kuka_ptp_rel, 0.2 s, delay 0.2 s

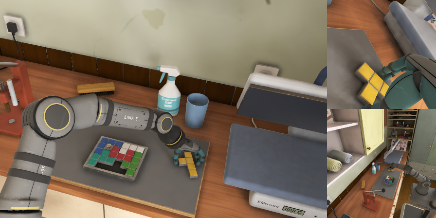R joints -15 51 -51 88 19 29 38, 546 -248 890, 0 0 -100, 41 -91 0, 61, tips 13 5 104, 18 80 107, 4 76 105. Torso joints 536. Base. Camera -159 -302 1656, 76 16 -62, 26 -96 8

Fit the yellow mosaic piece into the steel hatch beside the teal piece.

GRIP(52.8)
SET_thumb({thumb_x 0.0, thumb_y 2.8, thumb_z 0.0})
SET_middle({middle_x 0.0, middle_y -3.2, middle_z 0.0})
